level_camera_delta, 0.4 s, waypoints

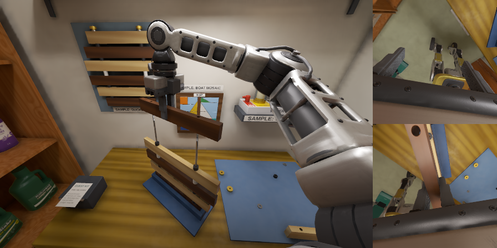R -61 173 382, -1 100 1, 65 0 76, 18. L -340 134 38, 0 100 0, 85 0 53, 110. Base. Head -32 29. Camera 580, 0 48 88, 100 0 0

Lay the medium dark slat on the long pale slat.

R499511500501501501482 L500500500 B500500500
